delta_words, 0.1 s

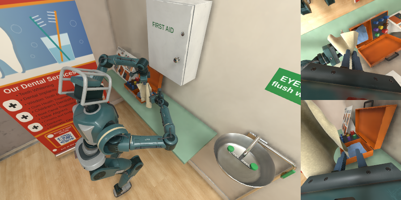R -20 777 899, -42 25 87, 90 0 44, 29. L -68 625 855, -1 94 34, -2 -34 94, 8. Base. Camera 935, -3 69 73, 100 4 0

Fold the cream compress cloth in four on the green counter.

R down 1 ccw 4 L close 4 B500500500
